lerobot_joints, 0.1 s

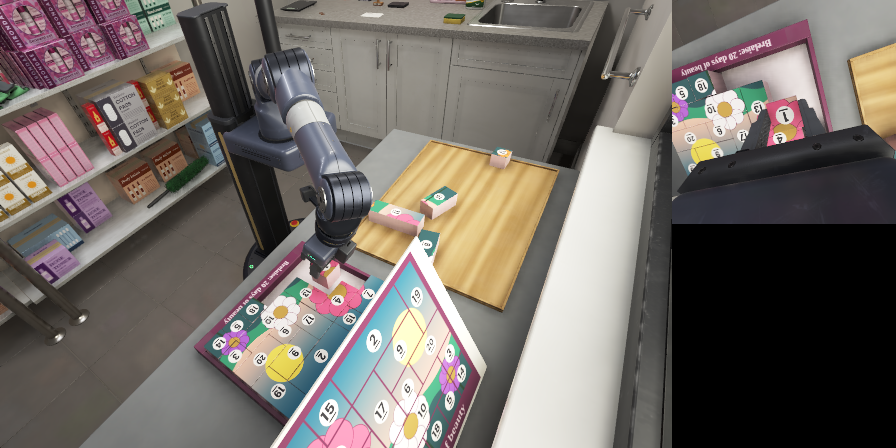R joints 38 75 21 -11 100 144, 518 -410 99, -34 2 -94, 5 100 0, 42. Torso joints 556. Base. Camera 845 -746 653, -46 56 -69, 83 56 -10
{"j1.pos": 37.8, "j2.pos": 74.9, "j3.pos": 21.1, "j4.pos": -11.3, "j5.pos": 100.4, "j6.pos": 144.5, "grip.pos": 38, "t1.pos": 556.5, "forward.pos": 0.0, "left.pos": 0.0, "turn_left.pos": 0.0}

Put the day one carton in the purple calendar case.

{"j1.pos": 37.8, "j2.pos": 76.0, "j3.pos": 21.1, "j4.pos": -11.2, "j5.pos": 99.4, "j6.pos": 144.7, "grip.pos": 29, "t1.pos": 556.5, "forward.pos": 0.1, "left.pos": 0.0, "turn_left.pos": 0.0}
